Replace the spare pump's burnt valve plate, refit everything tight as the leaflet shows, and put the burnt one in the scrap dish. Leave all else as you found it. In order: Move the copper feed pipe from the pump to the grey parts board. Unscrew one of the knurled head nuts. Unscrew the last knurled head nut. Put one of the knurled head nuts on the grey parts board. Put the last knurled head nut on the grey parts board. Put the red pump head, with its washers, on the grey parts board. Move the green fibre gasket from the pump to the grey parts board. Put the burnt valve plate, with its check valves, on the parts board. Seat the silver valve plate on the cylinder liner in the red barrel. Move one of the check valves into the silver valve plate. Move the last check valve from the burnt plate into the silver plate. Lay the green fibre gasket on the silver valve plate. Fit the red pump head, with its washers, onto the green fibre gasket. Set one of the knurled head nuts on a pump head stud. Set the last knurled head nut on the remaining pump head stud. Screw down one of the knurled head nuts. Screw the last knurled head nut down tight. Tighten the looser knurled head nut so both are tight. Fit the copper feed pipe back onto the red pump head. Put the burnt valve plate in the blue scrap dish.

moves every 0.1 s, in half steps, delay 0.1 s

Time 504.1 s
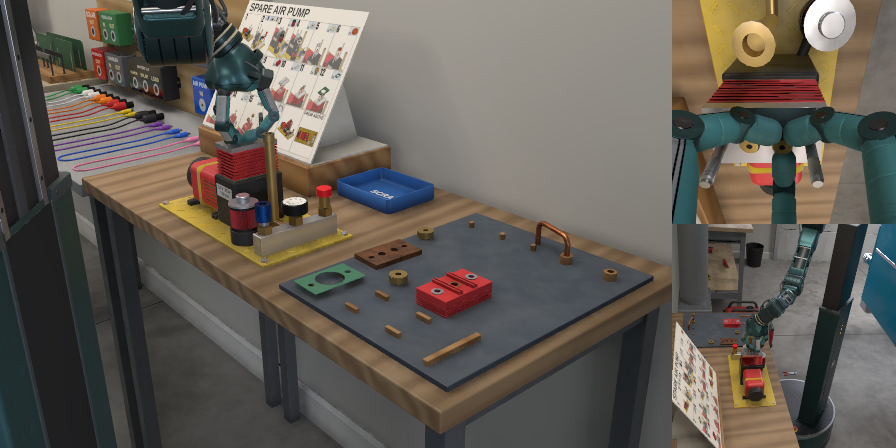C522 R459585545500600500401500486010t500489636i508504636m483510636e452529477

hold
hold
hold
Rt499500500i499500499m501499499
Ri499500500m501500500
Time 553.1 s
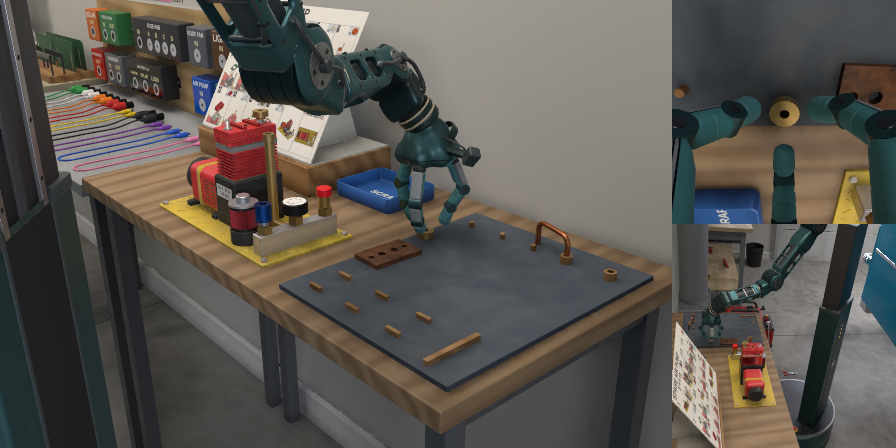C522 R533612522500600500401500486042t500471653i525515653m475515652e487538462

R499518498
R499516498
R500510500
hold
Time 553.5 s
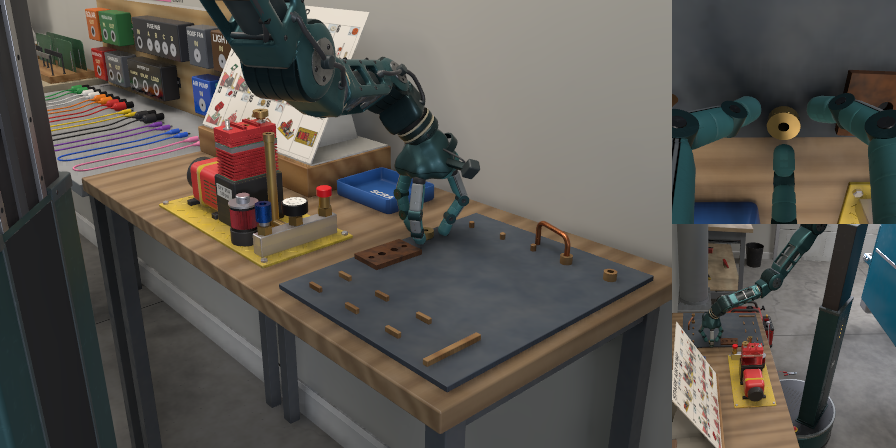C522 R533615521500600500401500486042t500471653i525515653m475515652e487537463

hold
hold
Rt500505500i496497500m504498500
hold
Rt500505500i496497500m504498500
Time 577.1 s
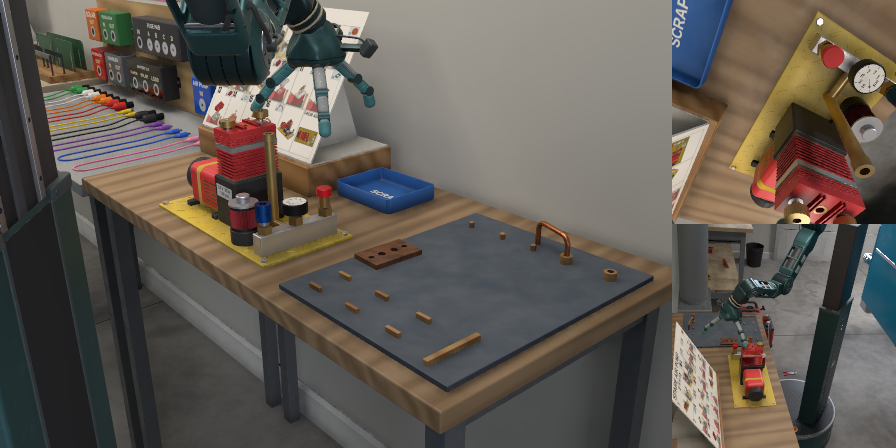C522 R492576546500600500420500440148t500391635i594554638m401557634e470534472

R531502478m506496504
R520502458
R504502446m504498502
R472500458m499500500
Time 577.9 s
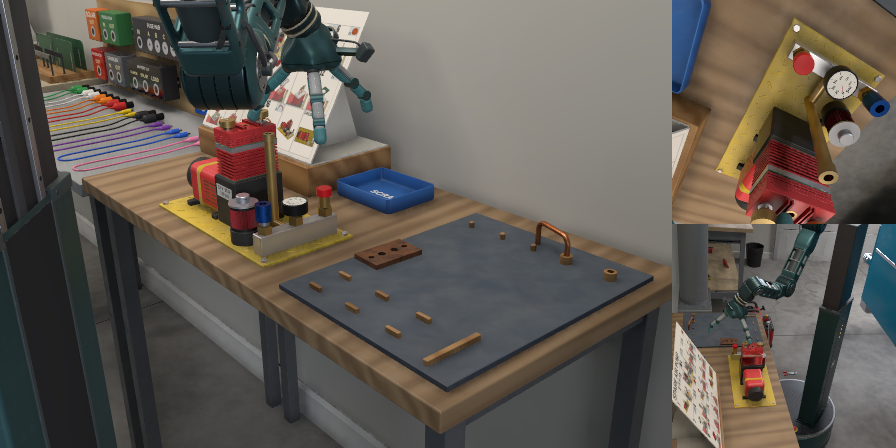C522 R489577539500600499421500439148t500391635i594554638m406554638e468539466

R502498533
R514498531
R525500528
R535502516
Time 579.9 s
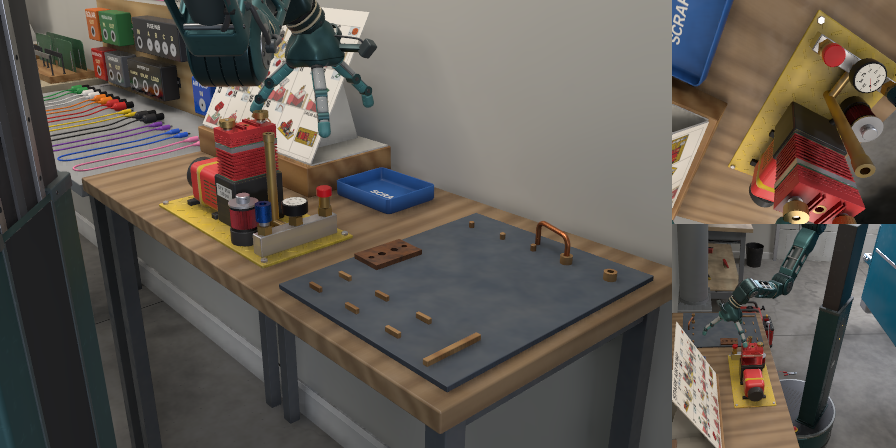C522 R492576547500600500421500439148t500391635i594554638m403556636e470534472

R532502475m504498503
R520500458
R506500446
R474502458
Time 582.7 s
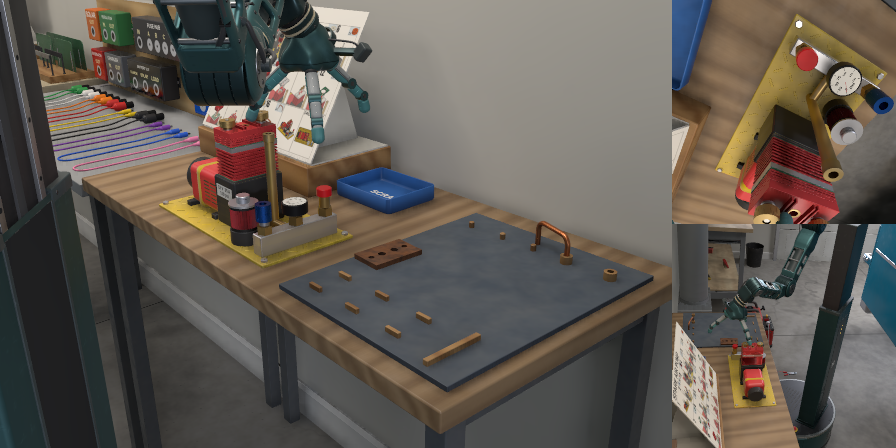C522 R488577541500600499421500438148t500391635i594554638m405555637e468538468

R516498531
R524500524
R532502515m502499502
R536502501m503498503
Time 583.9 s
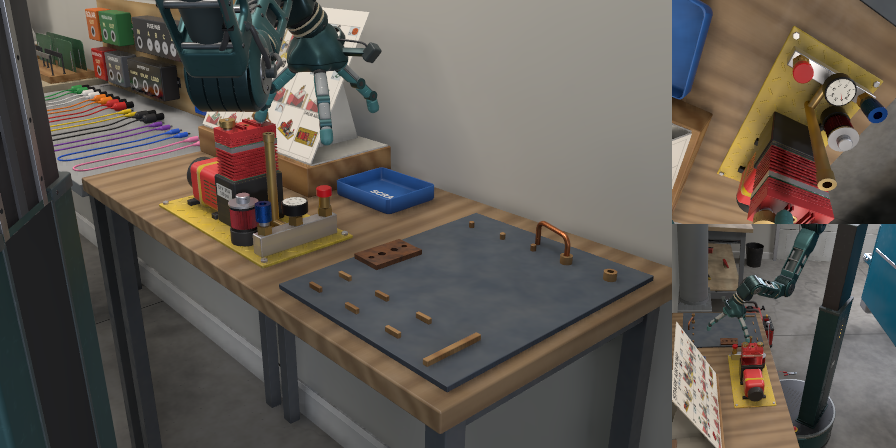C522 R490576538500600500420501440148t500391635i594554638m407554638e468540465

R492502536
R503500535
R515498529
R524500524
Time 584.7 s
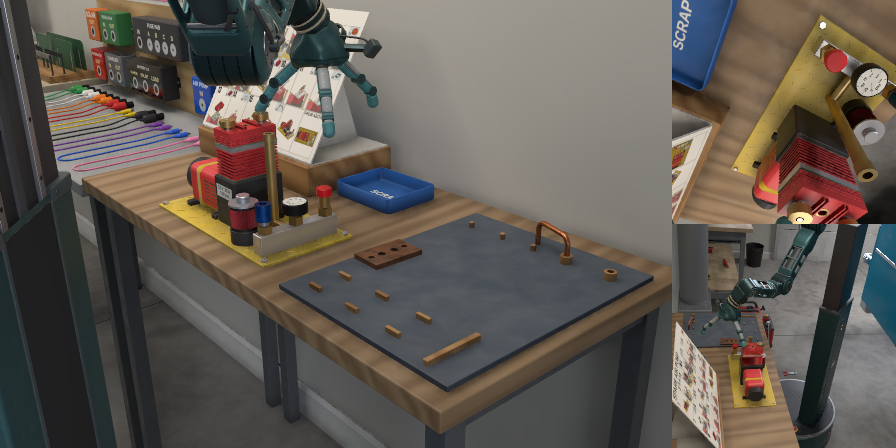C522 R494576546500600500420500440148t500391635i594554638m404555636e471534472

R522502457m503498502
R506500446
R474500458
R452500481m499501499
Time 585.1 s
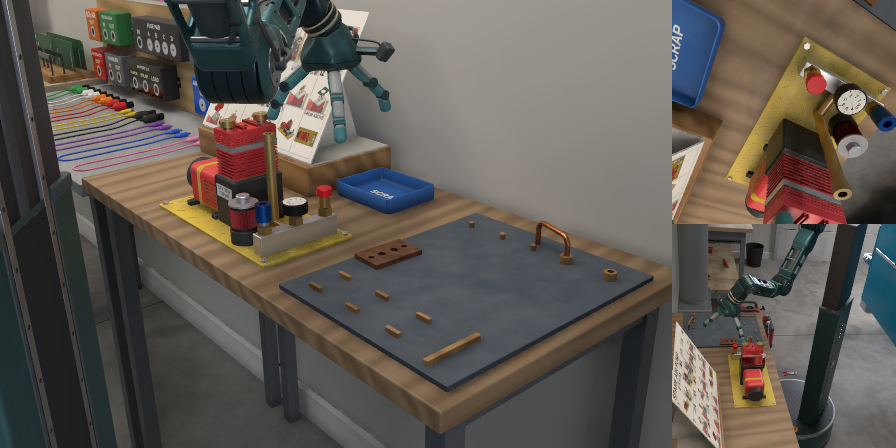C522 R495576537500600500420500440148t500391635i594554638m407554638e471540465

R457502509m498501499
R475502529
R492500536
R501498531
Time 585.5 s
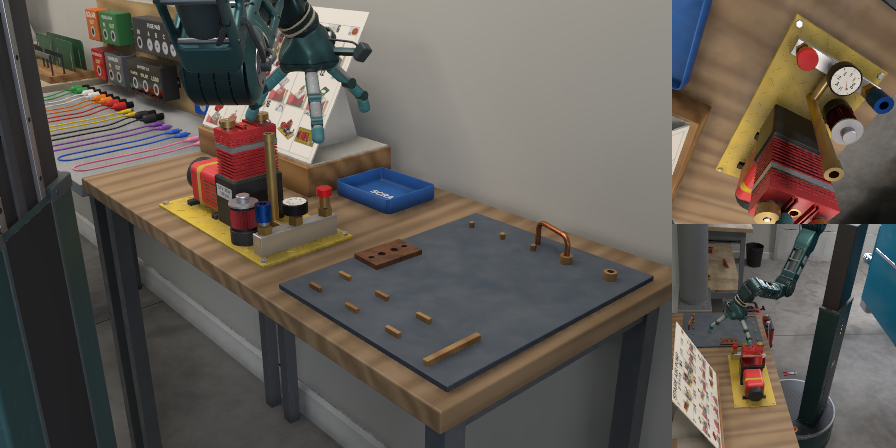C522 R488577541500600500421500439148t500391635i594554638m404555636e468538468

R506498519
R507500508
Rm502499502
Rm503498502
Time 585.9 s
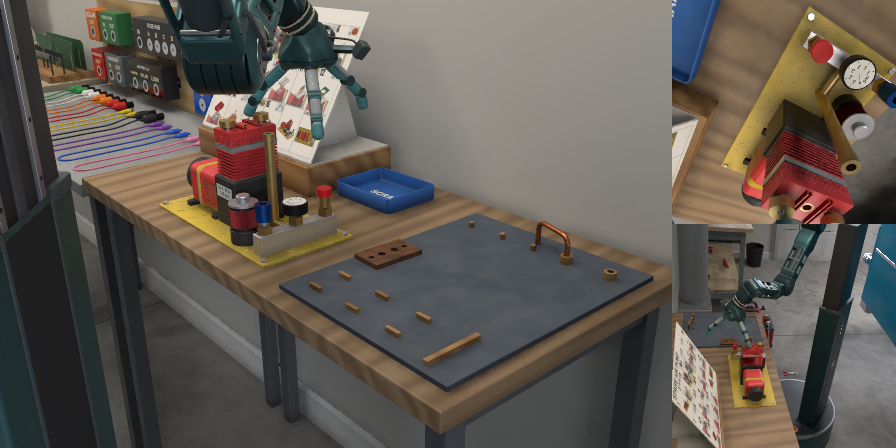C522 R488577544500600500421500439148t500391635i594554638m403556636e468536470

R506500500
R513500508
R524502516m504498503
R531502511
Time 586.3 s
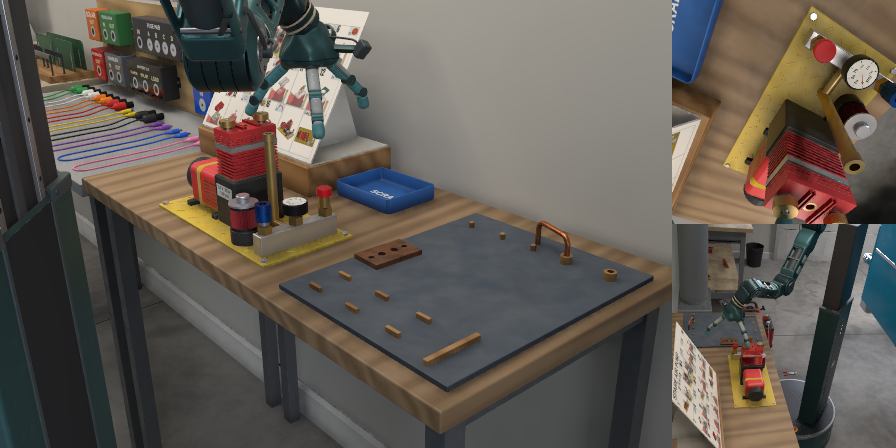C522 R489576546500600500421500439148t500391635i594554638m404556636e469535471

R536502501
R536502489m505497503
R533502477
R521504460m505497503
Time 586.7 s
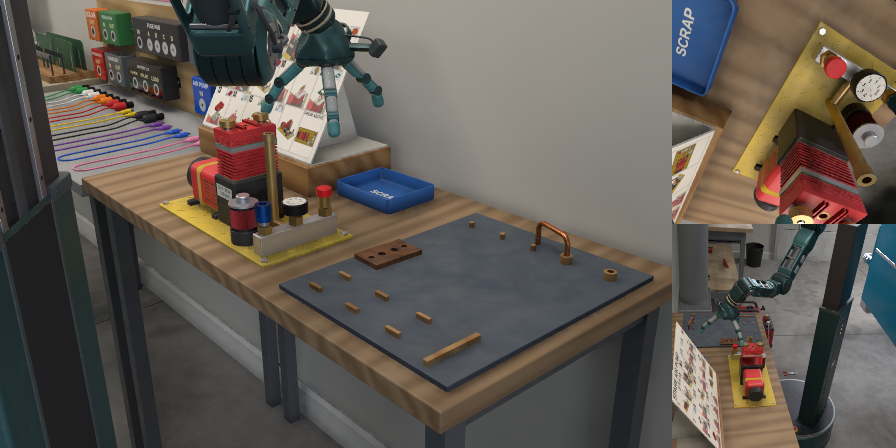C522 R496576545500600500420500440148t500391635i594554638m407554638e472535471

R507502448m502499501
R475498460m498501499
R450500482m496502498
R457500511
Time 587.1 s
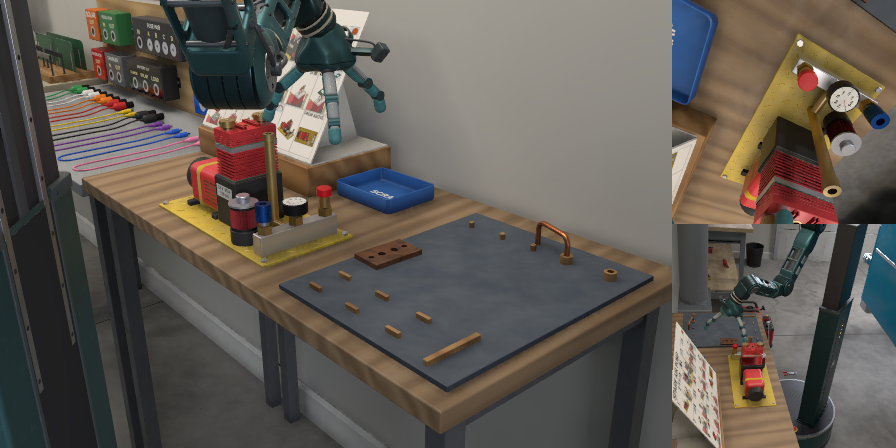C522 R492576537500600500420501440148t500391635i594554638m407554638e469540464

R476500531
R492500534
R500500534m499501499
R497500537
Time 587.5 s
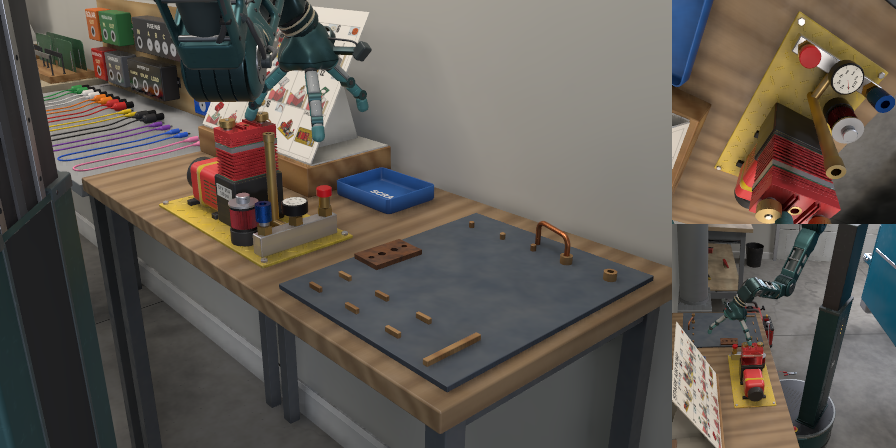C522 R488577541500600499422500437148t500391636i594554638m406554638e468538468

R492500536
R495504523
R498500507
hold
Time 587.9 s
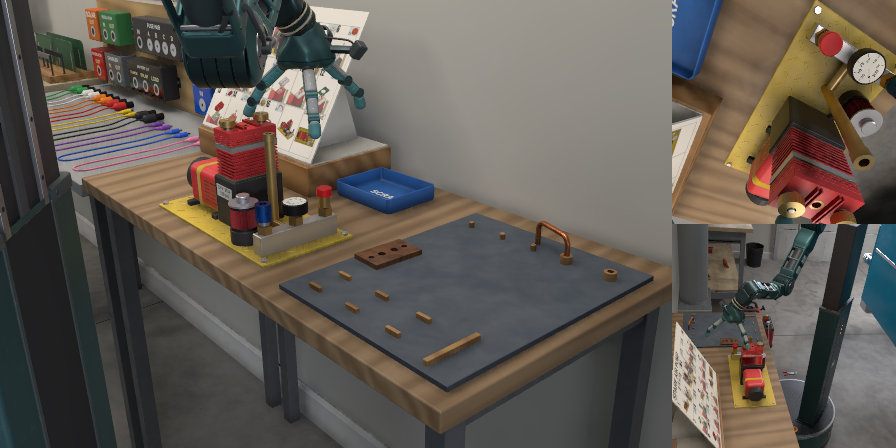C522 R487577547500600500421500439148t500391635i594554638m405555637e467535472

hold
hold
hold
R499504504
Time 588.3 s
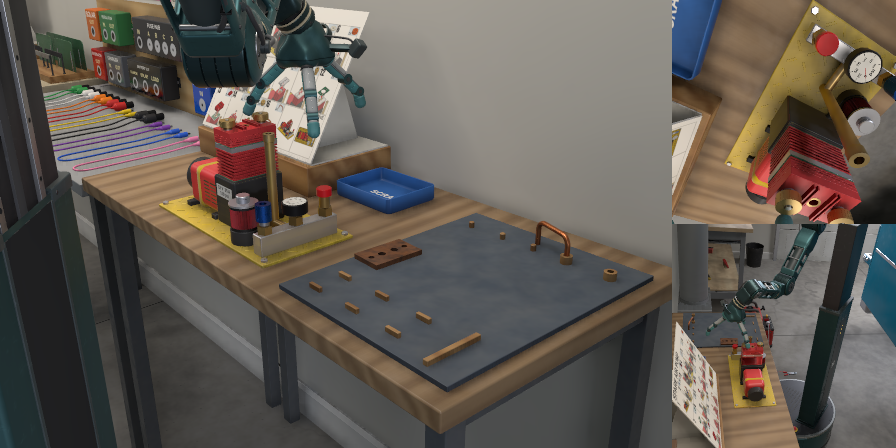C522 R487576546500600500420500440148t500391635i594554638m405555637e467535472

R501504504
hold
hold
R499498498
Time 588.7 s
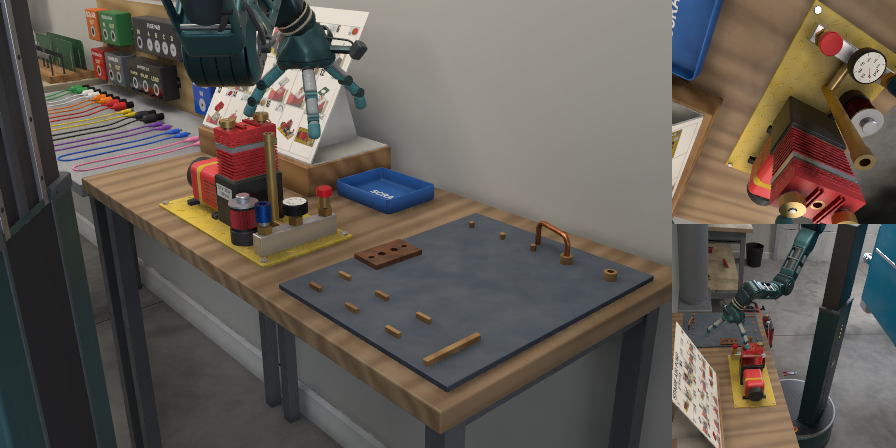C522 R487577546500600500420500440148t500391635i594554638m405555637e467535472

hold
R500492500
R500474500
R500462500
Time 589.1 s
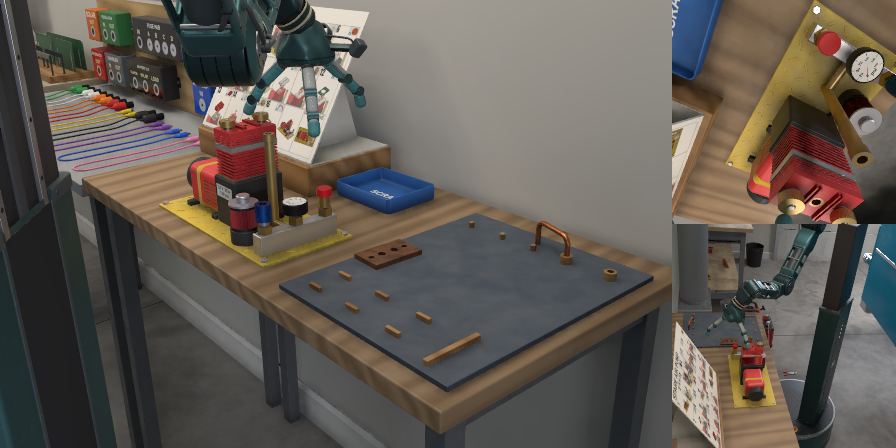C522 R487574546500600500420500440148t500391635i594554638m405555637e467534472

R500458500
R500468500
R500484500
hold
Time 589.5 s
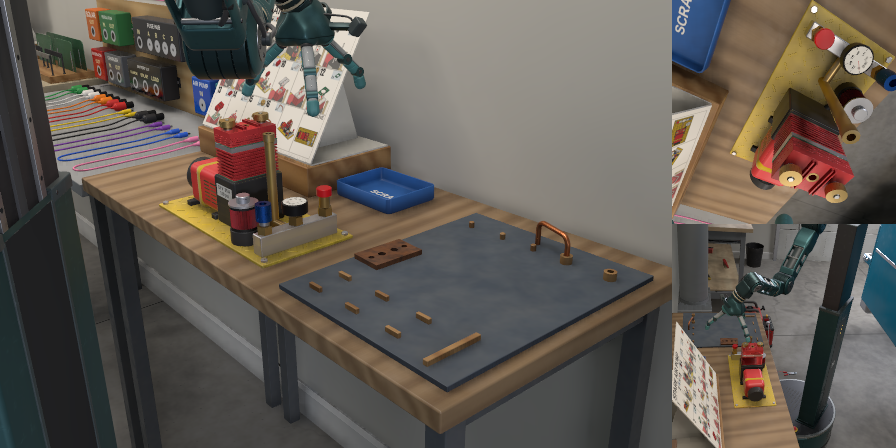C522 R487568546500600500420500440148t500391635i594554638m405555637e467533474

hold
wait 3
R499498498
hold
hold
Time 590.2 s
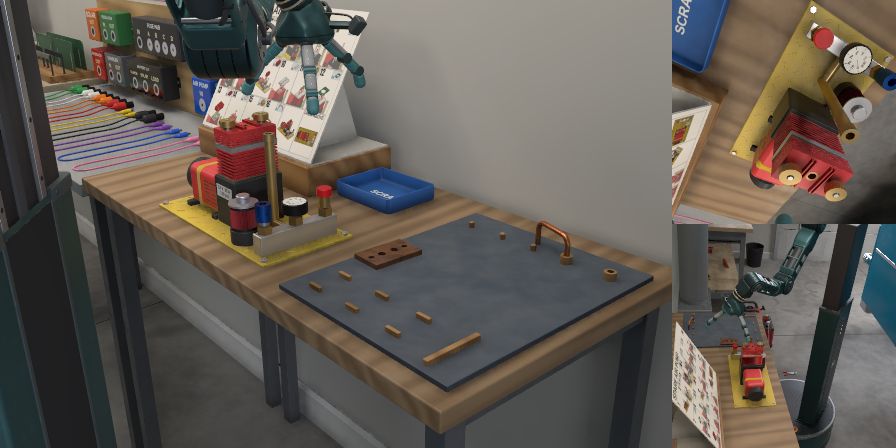C522 R487568546500600500420500440148t500391635i594554638m405555637e467533474

hold
Rt500501501i499500501m501499501
Rt500507506i494497505m507496506
Rt500515512i487492510m514492511
Rt500521514i482489513m519489513
Rt500518511i484491510m516491510
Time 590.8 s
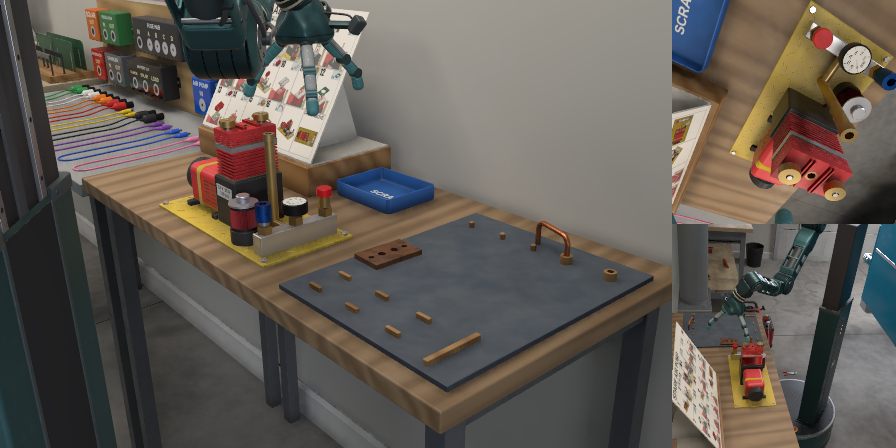C522 R487568546500600500420500440148t500402644i586550644m414550644e467533474

Rt500510506i490494506m510494506
hold
hold
hold
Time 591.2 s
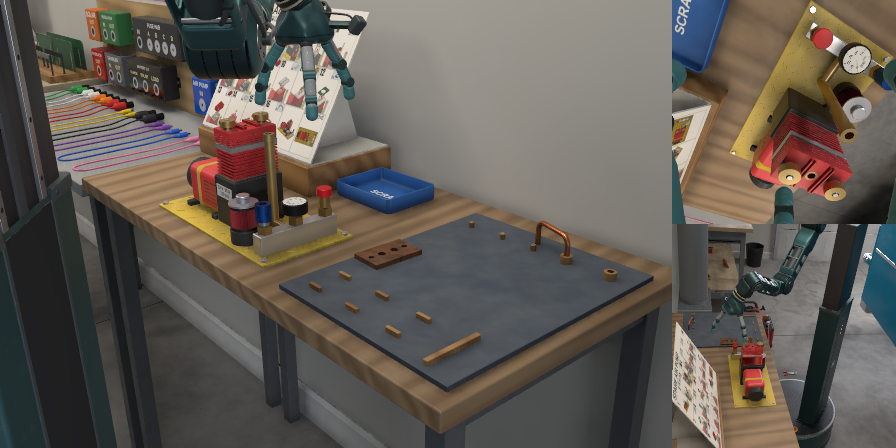C522 R487568546500600500420500440148t500415653i574543652m426543652e467533474

R475498508500486500500t500506499i494497500m505497500
R448496516500470500500t500511500i490494500m510494500
R437496520500464500500t500511500i489494500m510494500
R437496520500464500500t500509500i490494500m510494500
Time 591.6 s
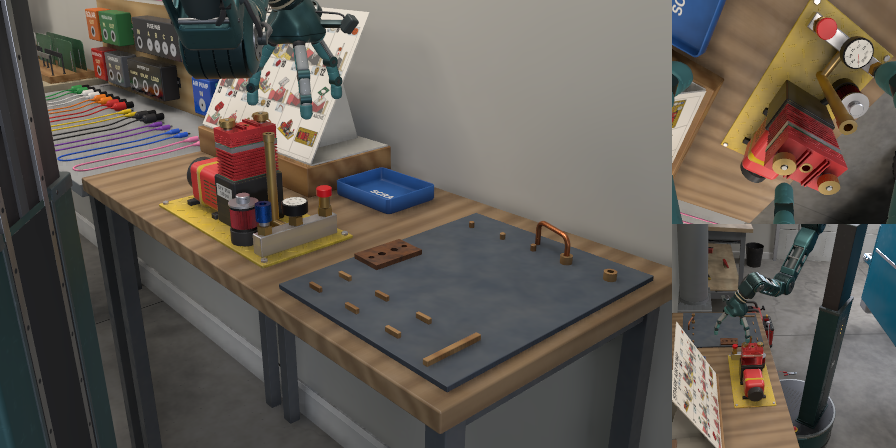C522 R480567549500600500430500429135t500424653i566538652m434538653e464532474

R441496519500466500500t500506500i490494500m510494500
R445496519503468501500t500505500i489494500m510494500
R466498511501480502500t500505500i490494500m510494500
Rt500507500i489494500m510494500
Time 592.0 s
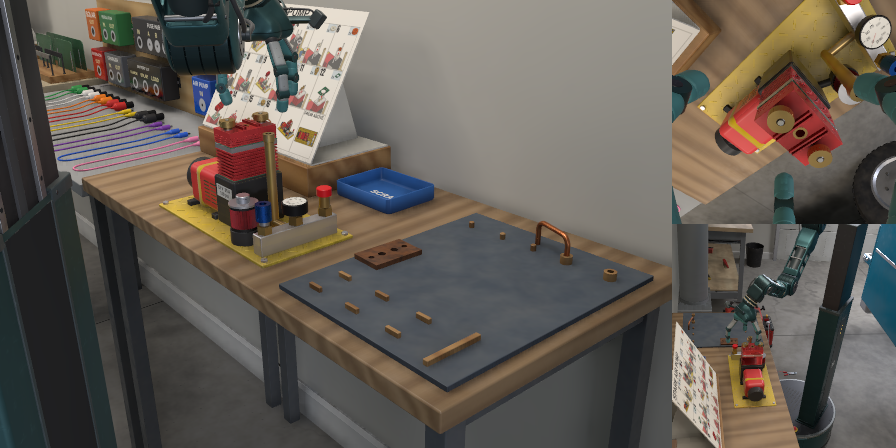C522 R467566553500600500449500414111t500432653i553531652m446531653e460531476

Rt500508500i489494500m510494500
R502500499t500509500i490494500m510494500
Rt500509500i490494500m510494500
Rt500509500i490494500m510494500
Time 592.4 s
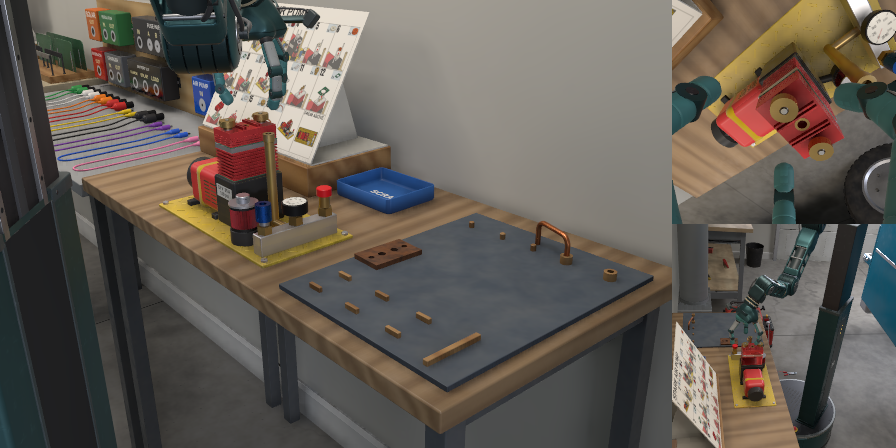C522 R467566553500600500450500413086t500442653i541524652m458524653e460531476

Rt500509500i490494500m510494500
Rt500510500i490494500m511494500
Rt500512500i490494500m511494500
Rt500512500i496497500m505497500
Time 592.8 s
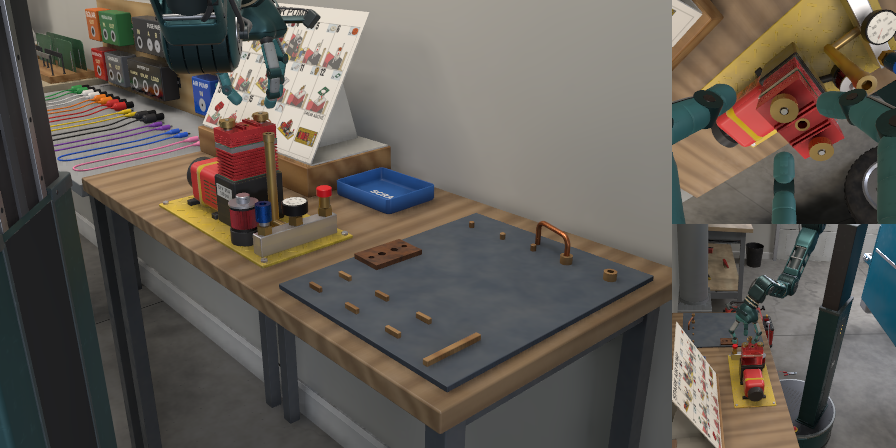C522 R467566553500600500450500413059t500454653i529517653m470517653e460531476

Rt500513500i495497500m505497500
Rt500513500
Rt500504499i493496498m508495498
Rt500515494i479488490m522487490
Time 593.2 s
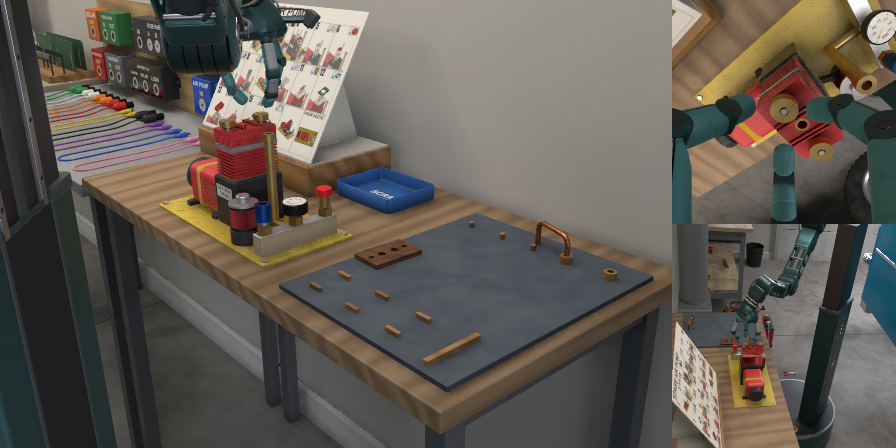C522 R467566553500600500450500413039t500471653i523513653m476514653e460531476

Rt500503499i497498499m503498499
Rt500513496i489494495m510494495
Rt500496503i511507505m488507505
hold
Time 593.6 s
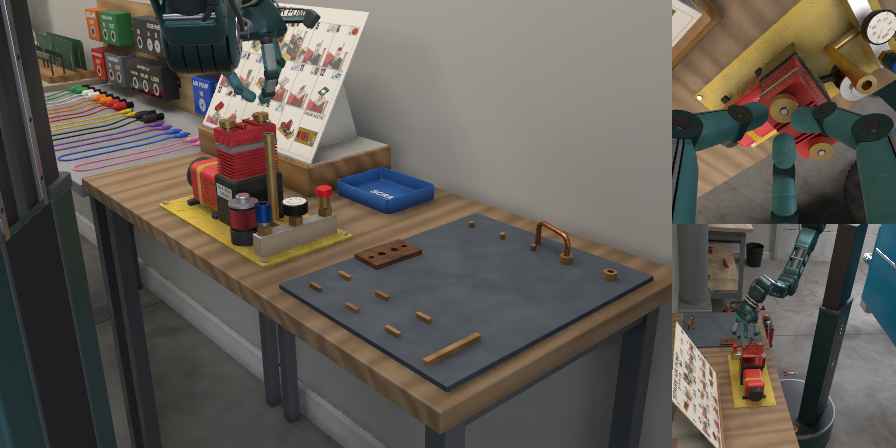C522 R467566553500600500450500413014t500480649i512507648m488507648e460531476

hold
hold
hold
R500508500
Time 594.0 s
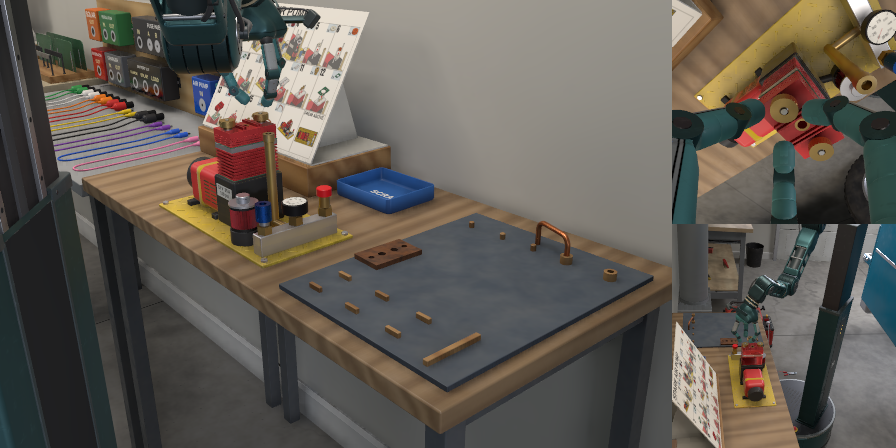C522 R467566553500600500450500413034t500474652i522513652m478513652e460531476

R500516500
R499520498
R500520500
R500520500
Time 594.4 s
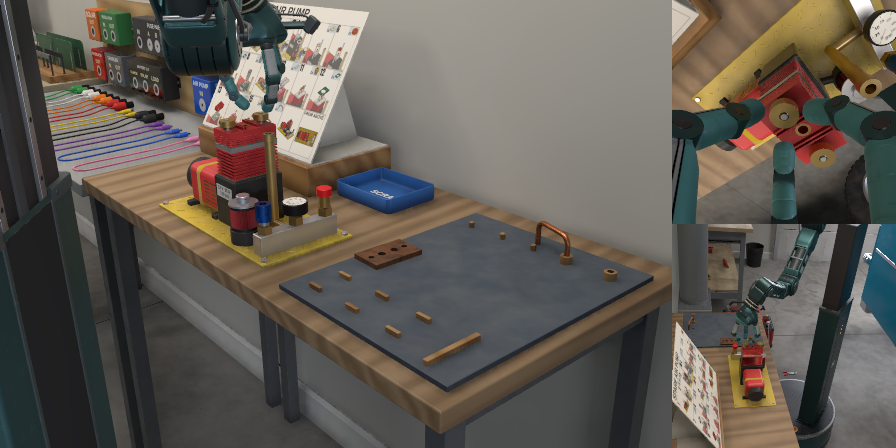C522 R467570553500600500450500413035t500474652i522513652m478513653e460532475

R500518500
hold
hold
hold
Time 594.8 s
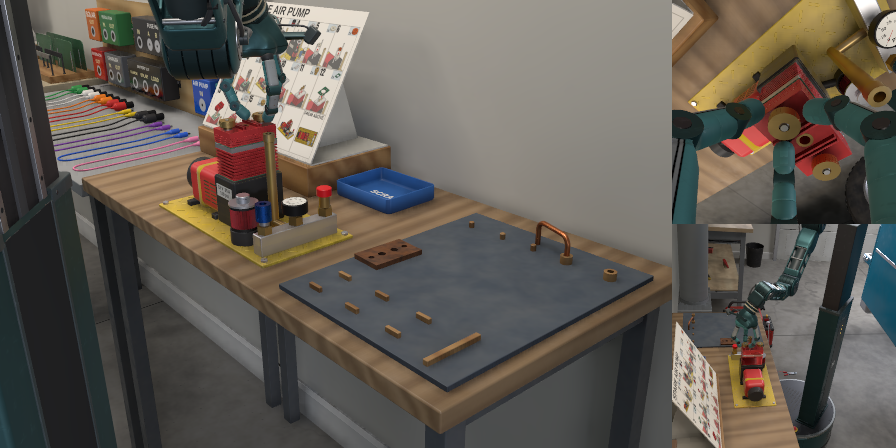C522 R467573553500600500450500413035t500474652i522513652m478513653e460533474

Rt500505500i496498500m505497500
hold
Rt500505500i496498500
Rt500505500i496498500m505497500
Rt500505500i496498500m505497500
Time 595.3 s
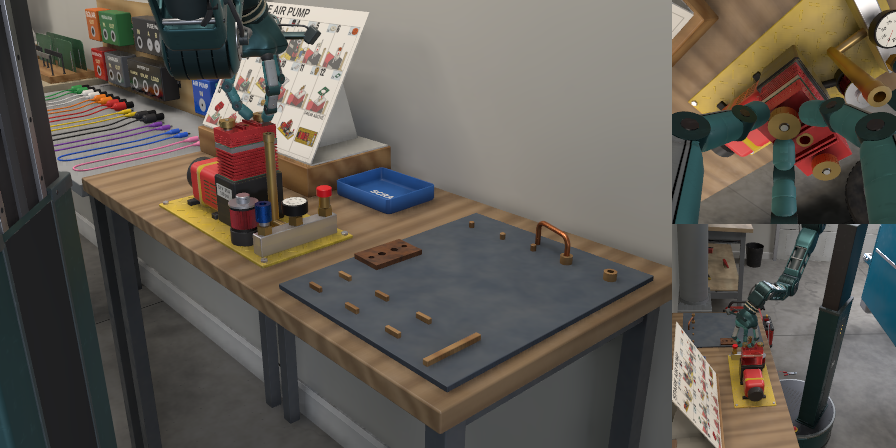C522 R467573553500600500450500413026t500479652i519511652m482511653e460533474

Rt500503500i496498500m501500500
Ri499500500m502499499
Rt500511495i488493494m514492493
Rt500519490i478487486m525485485
Rt500519490i478487486m525486484
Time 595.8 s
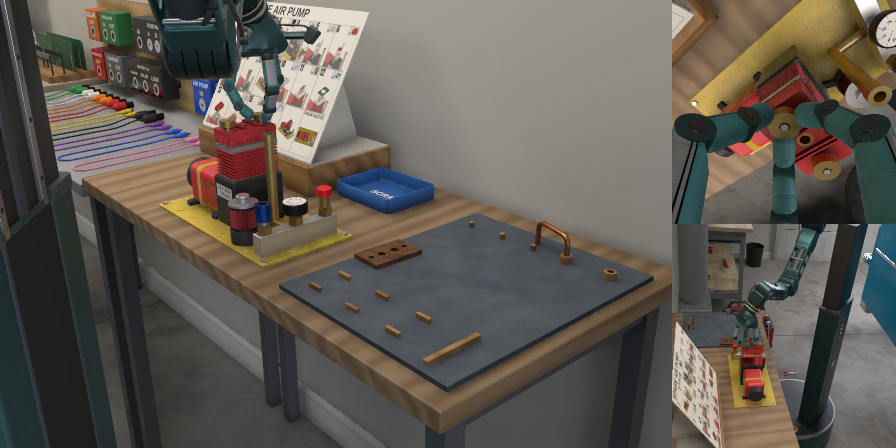C522 R467573553500600500450500413019t500483652i515509652m484509653e460533474

R499500498
R499500498
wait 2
R499500498500518500500
R499500498500536500500
R500500500500542500500t500519490i478487486m525485484
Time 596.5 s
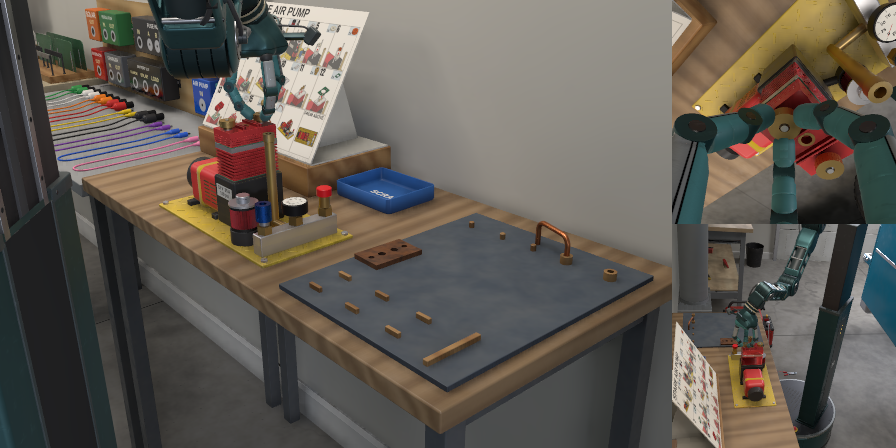C522 R467573553500600500439500421018t500483652i515509652m484509653e459532475

R500500500500544500500t500521488i475486483m528484481
R500500500499544498500t500523487i472484480m531482478
R498500501499544498500t500524486i471484479m532481476
R498500501500546500500
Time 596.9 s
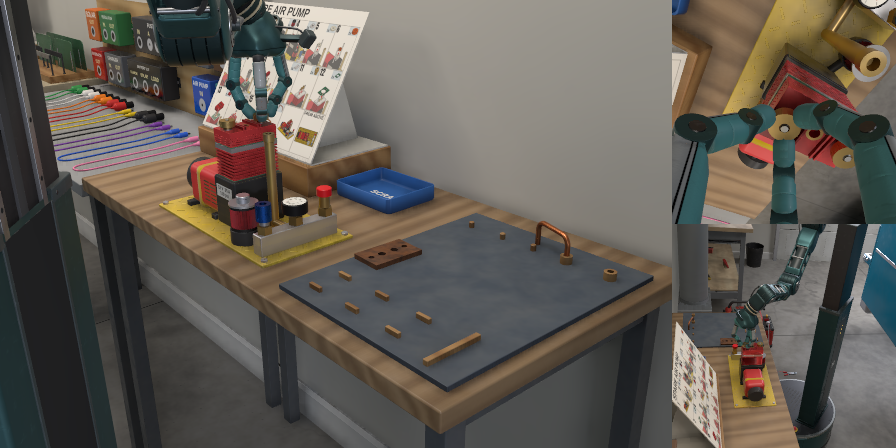C522 R467573553500600500417500445018t500484652i515508652m484509653e457528478

R498500501500546500500m531482477
R498500501500544500500
R499498503500542500500
R499498503500526500500
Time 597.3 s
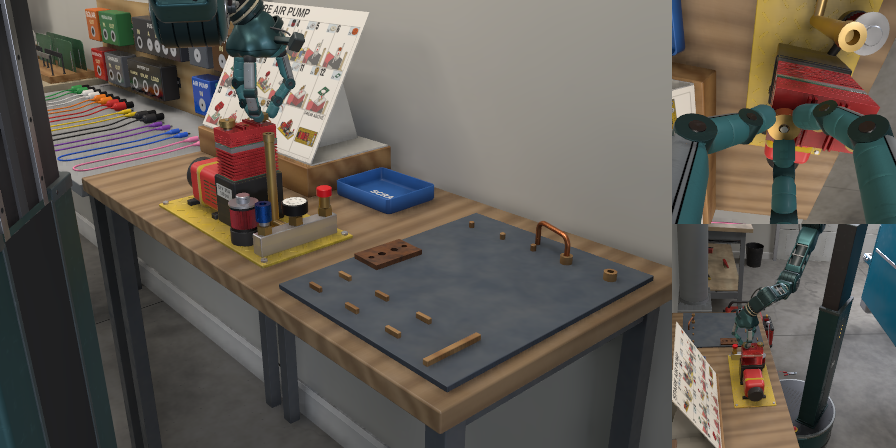C522 R467573553500600500403500474018t500484652i514508651m484509653e456523483

R499500503500510500500
hold
hold
Rt500512494i485492491m518490490
Rt500499500i500500501m501500500
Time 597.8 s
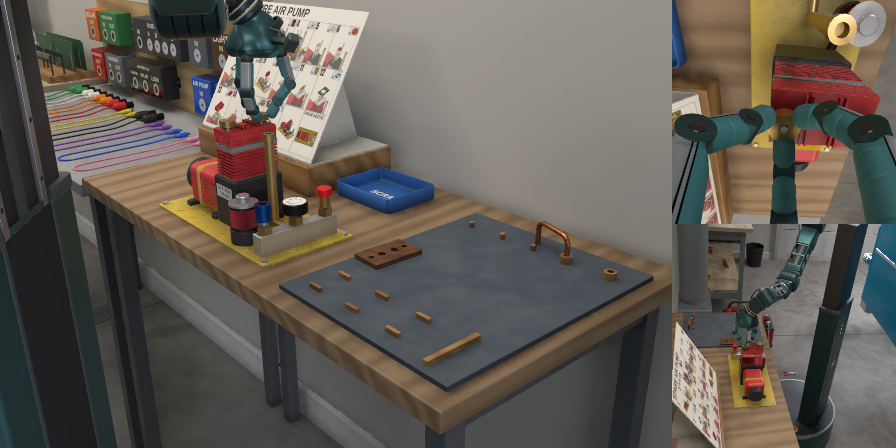C522 R467573553500600500403500478018t500484652i514508652m484510653e456522483

Ri501500500m499500500
Rt500499500i501501500
R499500503t500499499i501501499m499501499
Rt500498499i501501499m498501499
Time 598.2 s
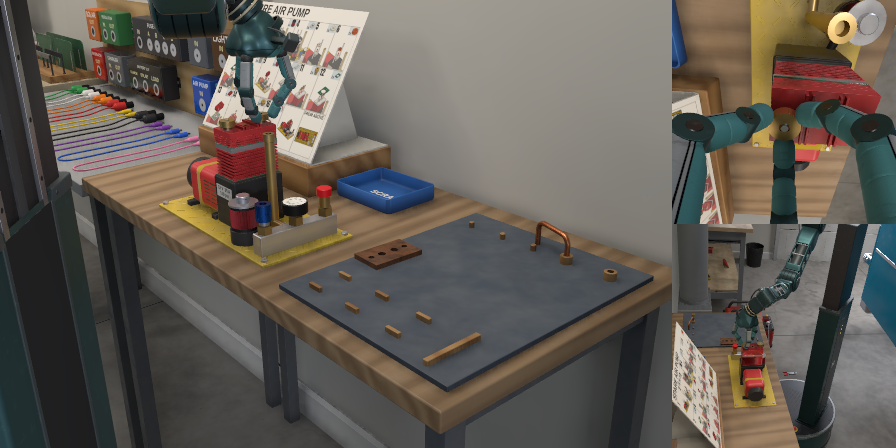C522 R467573553500600500402500478023t500481652i517510652m482510653e456522484

Rt500493500i505503500m494503500
Rt500493501i506503500m495503500
Rm497502500
Ri502501501
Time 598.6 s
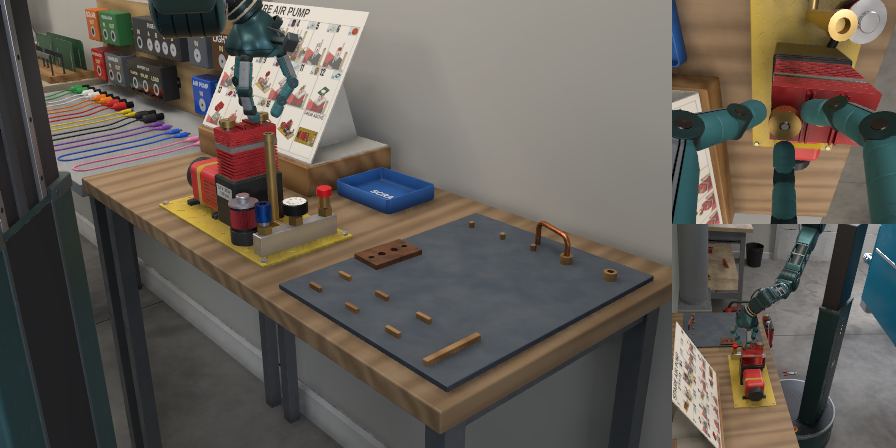C522 R467573553500600500402500478036t500474652i523513652m477513653e456521484

hold
Ri499500500
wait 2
R500490500
R499478498
R499474498500498500500
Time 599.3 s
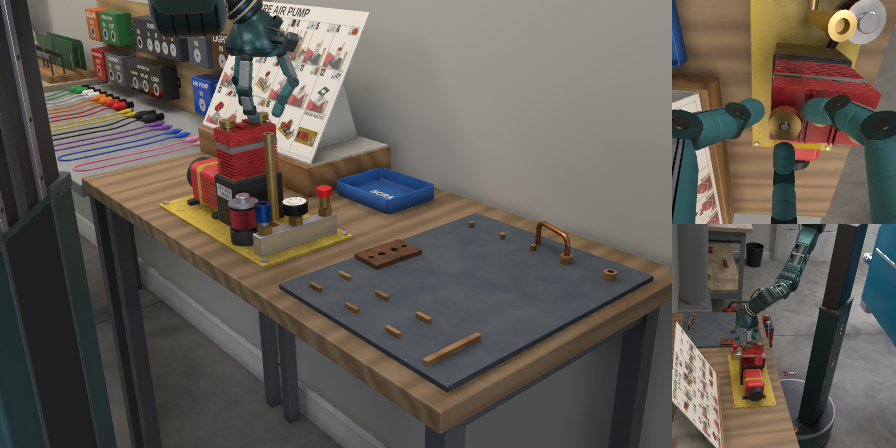C522 R467571553500600500402500478036t500474652i523513652m477513652e456521484

R496478495500494500500
R489486493500480500500
R483494486500468500500
R483498485500464500500
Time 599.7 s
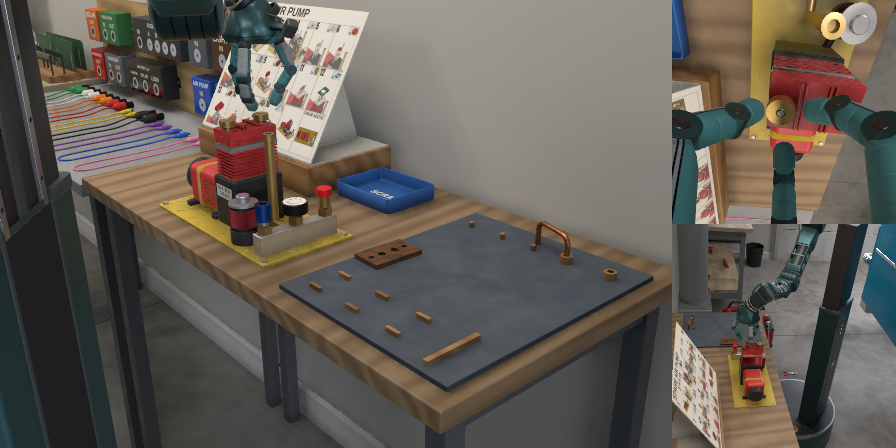C522 R465567552500600500405500468036t500474652i523513652m477513652e455525481

R483500485499464498500
R481500485500464500500
R480500483500464500500
R481500485500464500500
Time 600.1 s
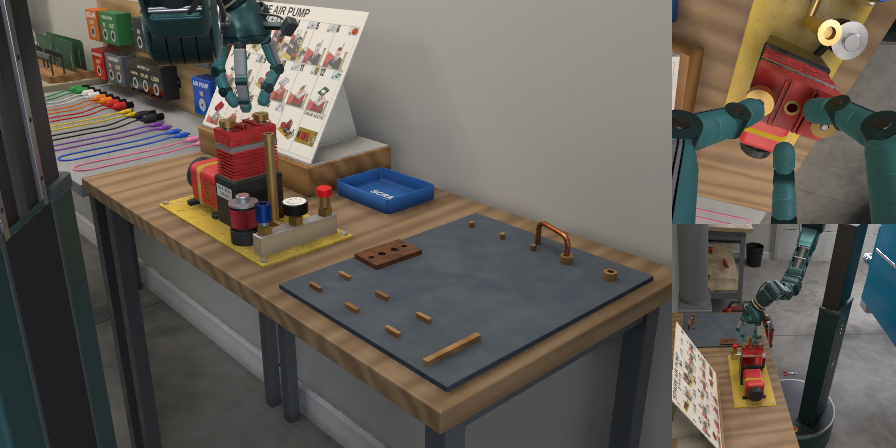C522 R461567548500600500417500444036t500474652i523513652m477513652e454531475

R481500485500464500500
R482500483500464500500
R483502485500464500500
R483504486500466500500
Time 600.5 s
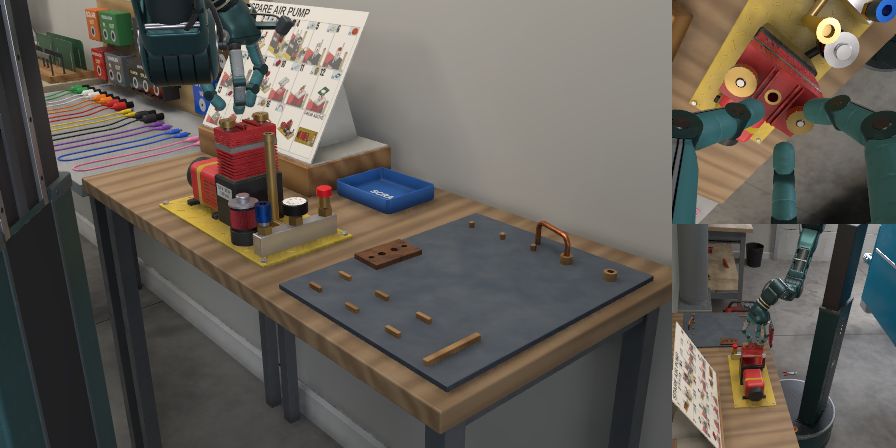C522 R457567545501600500436500423036t500474652i523513652m477513652e454536470

R486506488501472502500
R491512492501484502500
R497520497
R500522500
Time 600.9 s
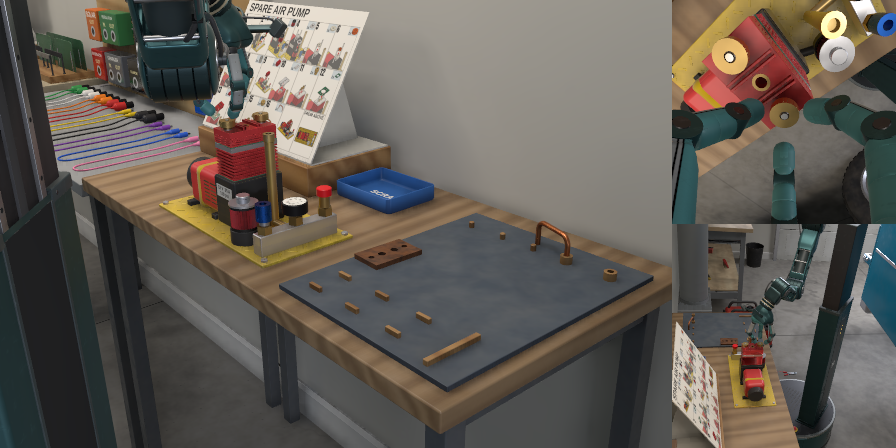C522 R455569543500600500450500413036t500474652i523513652m477513652e454538467

R500520500
R500512500
hold
R500500500
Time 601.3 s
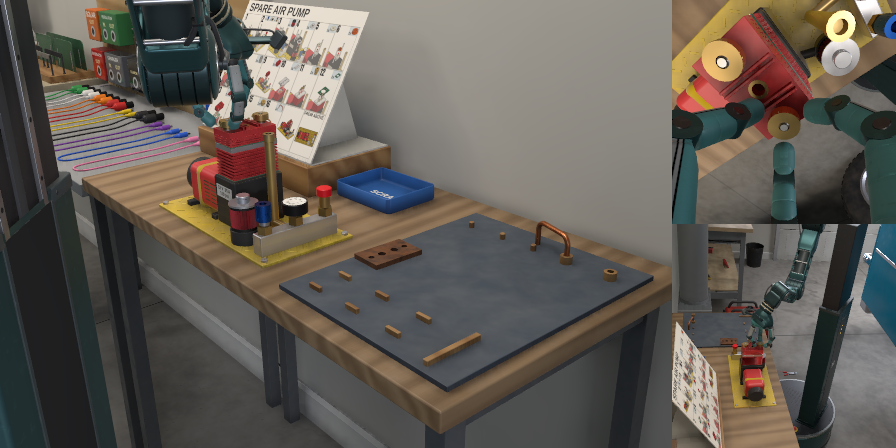C522 R454573543500600500450500413036t500474652i523513652m477513652e455539467

hold
Rt500503500i498499500m502499500
Rt500505500i496498500m504498500
Rt500505500m504498500
Rt500505500i496498500m504497500
Rt500505500i496498500m504497500
